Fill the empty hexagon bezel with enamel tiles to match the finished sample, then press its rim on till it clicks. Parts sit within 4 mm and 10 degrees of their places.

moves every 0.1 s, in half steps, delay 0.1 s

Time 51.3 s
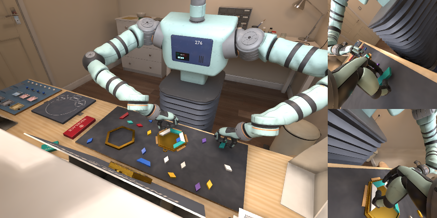C536 R506627387515599502598485513016t515520591i514558591m505537562e424567429 L560630368497600502582503442006t515475590i515450591m506463553e639552372

R410470486499536503500 L431480510500476500500
R395478484500542504500 L420484511500474500500e456508466
R388486483501548506500 L415488514500472500500
R385490482502548504500e466468560 L413490515498470501500
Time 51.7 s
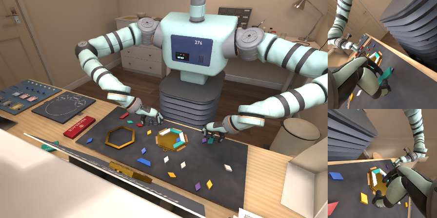C536 R485622383512599498598488484016t515520591i514558591m505537562e413559443 L544627370498600502591503458005t515475590i515450591m506463553e630554365

R385492482502548504500 L413490515499470503500
R385496482501548506500 L412490513499470503500
R387500481503548505500 L412492513498470501500
R387504481503548505500 L413494515498470501500
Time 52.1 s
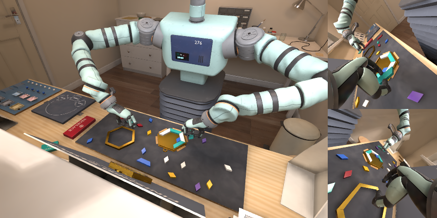C536 R459621379508600496585491449016t515520591i514558591m505537562e408554455 L525625373497600501598503480005t515475590i515450591m506463553e615560358

R388506483503548505500 L415492514498470501500
R400506484502544504500e496488513 L424492510498472501500
R414506485502536504500 L435492509499476503500
R436504490502528504500 L453496508498484501500
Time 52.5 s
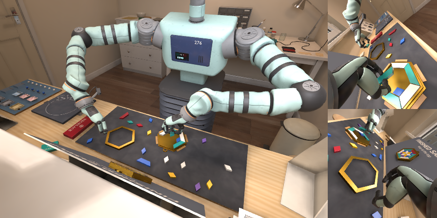C536 R435623375504600496563494423016t515520591i514558591m505537562e407551459 L506624375497600501600503501005t515475590i515450591m506463553e599568356

R459502494502520504500 L470496507498488501500
R478498496501510502500 L483496502
R490498498501504502500 L492498502498496501500
R497498499
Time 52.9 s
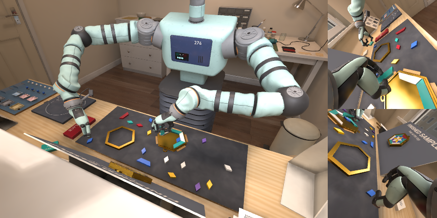C536 R426624373503600497553496415016t515520591i514558591m505537562e407551460 L500624376497600500600503509005t515475590i515450591m506463553e594570356

R500496500498502501500 L501496502
hold
hold
L503498501
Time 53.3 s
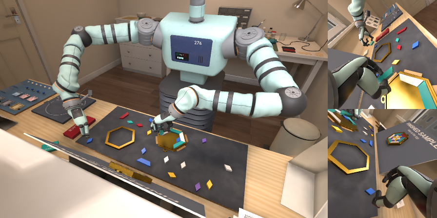C536 R425624373502600497552496415016t515520591i514558591m505537562e407551460 L499624376497600499599503510005t515475590i515450591m506463553e594570356

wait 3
R505496502 L503498501
R507496501 L504498500
hold
hold
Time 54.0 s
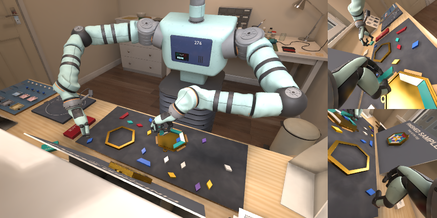C536 R426624373502600497552496415016t515520591i514558591m505537562e407551460 L500624376497600499599503510005t515475590i515450591m506463553e594570356

hold
L504516503
L504534503
L503534501
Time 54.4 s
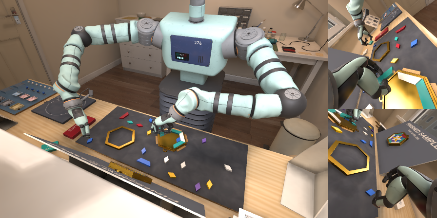C536 R426624373502600497552496415016t515520591i514558591m505537562e407551460 L500628376497600499599503510005t515475590i515450591m506463553e594573357

L503528501
L501520502
L501512502
L502504504
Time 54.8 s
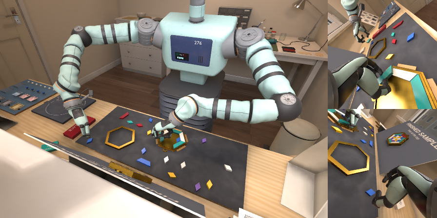C536 R426624373502600497552496415016t515520591i514558591m505537562e407551460 L500633376497600500599503510005t515475590i515450591m506463553e594577358

hold
L504498503
L504498503t499496499i501505498m500499499
Lt500499499i501502499m500499500
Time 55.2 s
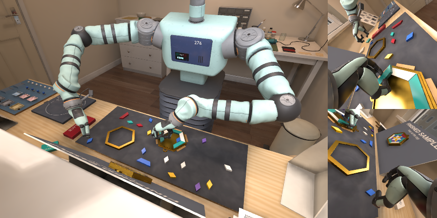C536 R426624373502600497552496415016t515520591i514558591m505537562e407551460 L500634376497600499599503510006t515475590i515450591m506463553e594577358

L504500503t500501500i500499500m500501500
Lm500501501
L501498502501500502500t500502500i499498500
L501500502500500509500t500503500i500497500
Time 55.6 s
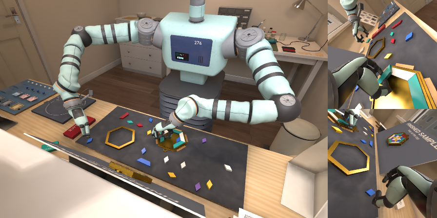C536 R426624373502600497552496415016t515520591i514558591m505537562e407551460 L500634377496600500599504510007t515476590i515448591m506463554e595578358

L500500500498500514500i500497500
L498498501498500510500
L496498502t500502500i499496501
Li499494500m500500504
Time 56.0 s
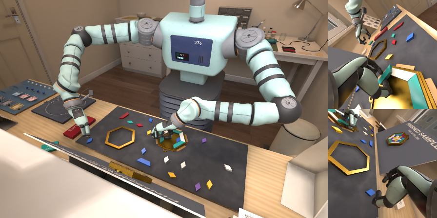C536 R426624373502600497552496415016t515520591i514558591m505537562e407551460 L499634377490599499599510510012t515479590i515445591m506463554e597580360

L498496501t499501500i499496500m500500505
Lm500500505
L503496501m500500505
hold
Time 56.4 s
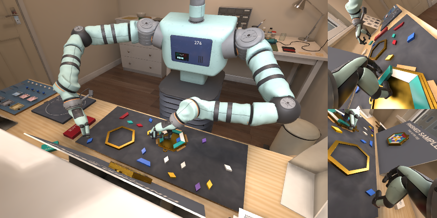C536 R426624373502600497552496415016t515520591i514558591m505537562e407551460 L499634376490599499599510510015t514480590i514441591m506464560e597580360

hold
L501484502
L499472503501500502500
L494476505500500504500
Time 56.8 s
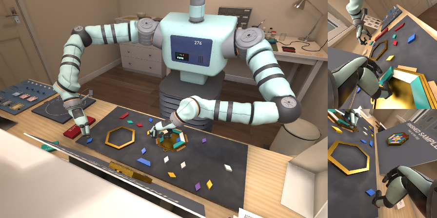C536 R426624373502600497552496415016t515520591i514558591m505537562e407551460 L498631377489599499599511510015t514480590i514441591m506463562e597579359

L486486507499500507500
L484494508499500507500
L486502507500500504500
L493506504499500503500
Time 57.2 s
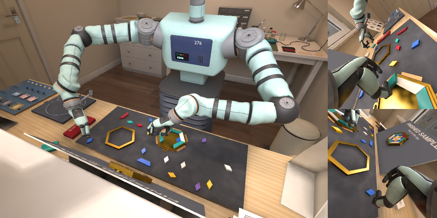C536 R426624373502600497552496415016t515520591i514558591m505537562e407551460 L495630378485599499598515510015t514480590i514441591m506463562e595581360

L499506503
L503504501
L503504501
L504504498
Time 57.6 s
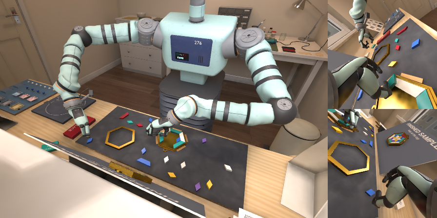C536 R426624373502600497552496415016t515520591i514558591m505537562e407551460 L494631378484599498598516510014t514479589i514441591m506463562e595582360

L504504495
L506504495t500502502
L506502495
L505502493
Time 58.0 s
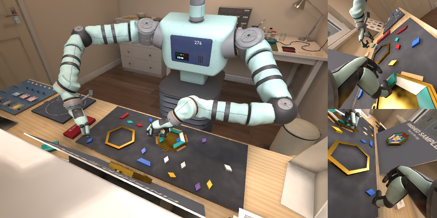C536 R426624373502600497552496415016t515520591i514558591m505537562e407551460 L495632377485599498598515510013t515478589i514441591m506463562e595581360

L504504494t499504503
hold
L504506498t499505503
L504508498
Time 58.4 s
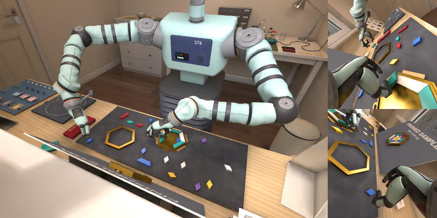C536 R426624373502600497552496415016t515520591i514558591m505537562e407551460 L495632376485599499598515510013t515478590i514441591m506463562e595581360

hold
L501508502t498506503
L499508503
L499504503
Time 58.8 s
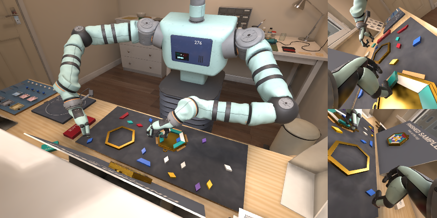C536 R426624373502600497552496415016t515520591i514558591m505537562e407551460 L495632376485599499598515510014t514479590i514441591m506463562e595581360

L501502502t499506504
L503502501
hold
hold
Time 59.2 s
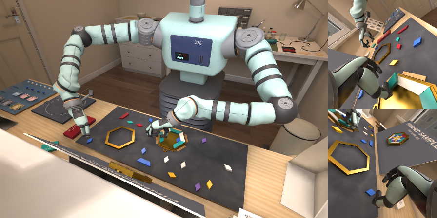C536 R426624373502600497552496415016t515520591i514558591m505537562e407551460 L494631376485599499598515510016t513481591i514441591m506463562e595581360

L505500502503500501500t500504502
L508496503505500497500
L513496504511500495500
L518496504518498491500t501502500
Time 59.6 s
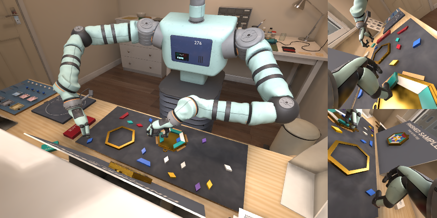C536 R426624373502600497552496415016t515520591i514558591m505537562e407551460 L496631377487599503599512510018t513483592i514441591m506463562e595579359

L521498505519498488500t501500500
L518502504517500489500t501498499
L511508503t500497498
L504510503t500496498i500502500
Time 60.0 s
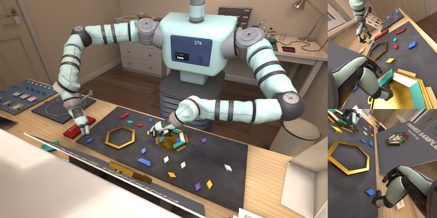C536 R426624373502600497552496415016t515520591i514558591m505537562e407551460 L499632378494599515599504512017t514482592i514441591m506463562e596575358

L501508502t501491499i501505500
L503504501t501490500
L503502501i500505500
Lt500500499i500504501
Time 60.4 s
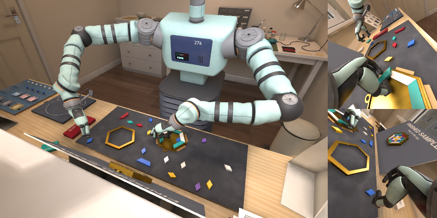C536 R426624373502600497552496415016t515520591i514558591m505537562e407551460 L499634378494599515599504512006t515474591i515446591m506463562e596576358

Lt499505499i499500500
Lt499503499i500502499
L501492502497500499500t500499498i501504497m500500497
L502486499493502499500t501494498i501507497
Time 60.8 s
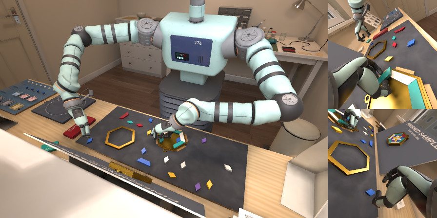C536 R426624373502600497552496415016t515520591i514558591m505537562e407551460 L499633378495599514599504512008t514476590i515448591m506463561e595576358

L504484495486502498500
L504484495481500498500m500500497
L503488496483500497500t500494498
L502494499488502499500i501505498m500500497
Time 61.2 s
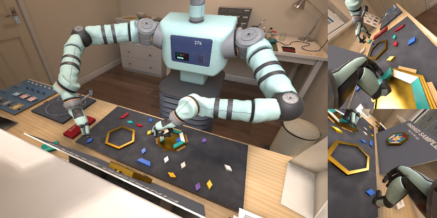C536 R426624373502600497552496415016t515520591i514558591m505537562e407551460 L500631376496600502599504511006t515475590i515450591m506463557e595575357

L503496501i501506498m500500497
hold
hold
Lm500499498
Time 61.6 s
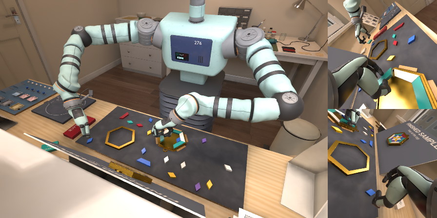C536 R426624373502600497552496415016t515520591i514558591m505537562e407551460 L500631376496600500599504510006t515475590i515450591m506463554e595575357

hold
L501502502500502500500
L501506502499504498500
L503508501
L503508501
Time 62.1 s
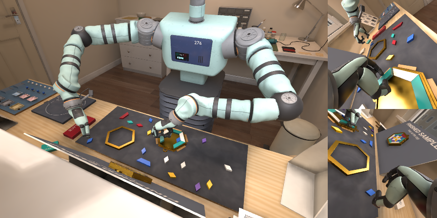C536 R426624373502600497552496415016t515520591i514558591m505537562e407551460 L500632376497600500600503508006t515475591i515450591m506462553e594576358

L502504504
L502502504t500496498i501505498
Lt500498499i500502499
L503500501t500501500i500499500
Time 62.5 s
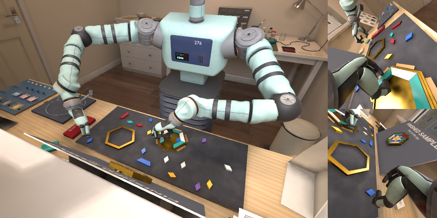C536 R426624373502600497552496415016t515520591i514558591m505537562e407551460 L500634376497600500600503508006t515475591i515450592m506462553e594577358

Lt500502500
L503498501499500503500t500503500i500498500
L501498502500500509500t500503500i500497500
L500500500498500514500t500501500
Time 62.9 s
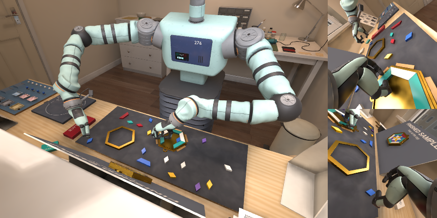C536 R426624373502600497552496415016t515520591i514558591m505537562e407551460 L500634376494600500600506508010t514478590i515448591m506462553e596578359

L498500501499500512500i499497500m500500501
L496498502t500501500i499494500
L498496501t500502500i499494500m500501505
Li500497500m500501506
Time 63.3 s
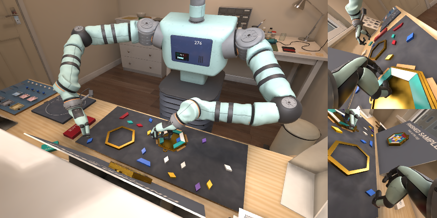C536 R426624373502600497552496415016t515520591i514558591m505537562e407551460 L499634376489599499599511508014t514479590i514442591m506463555e597580360

Lm500501506
Lm500500505
hold
hold
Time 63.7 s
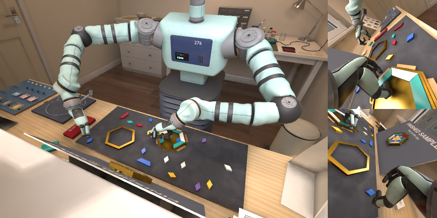C536 R426624373502600497552496415016t515520591i514558591m505537562e407551460 L499634376489599499599511508015t514480590i514441591m506464562e597580360

L501484502
L500470504
L488460515499506498500
R501496502500498500500 L468456530499514498500
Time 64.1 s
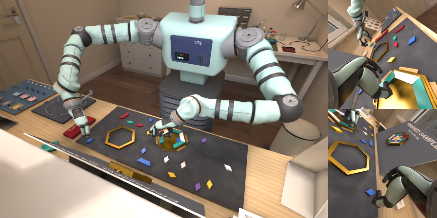C536 R426624373502600497552496415016t515520591i514558591m505537562e407551460 L497629378489599499599511506015t514480590i514441591m506463562e595577358

L446458548501524497500
L429464563501532497500e406464492
L418474573500536496500
R501496502501498502500 L414484578500538496500
